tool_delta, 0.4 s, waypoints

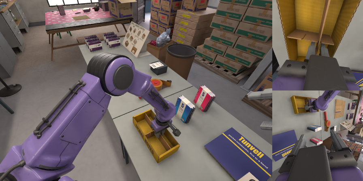R 333 269 214, -44 71 55, -42 -70 58, 78. L 125 648 354, 0 100 -1, 88 0 47, 18. Base. Head 26 43. Camera 699, 0 68 74, 100 0 0

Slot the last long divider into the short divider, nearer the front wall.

R456399502518496540500 L501500480500500500500 B500500500
